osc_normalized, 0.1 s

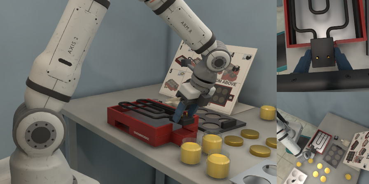R 469 -159 92, 7 43 -90, 97 -25 -5, 50. Base. Camera -349 -590 414, 78 58 -26, 60 -80 2

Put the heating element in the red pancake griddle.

[0.014, 0.004, 0.001, 0.010, 0.010, 0.000, 0.35, 0.000, 0.000, 0.000]
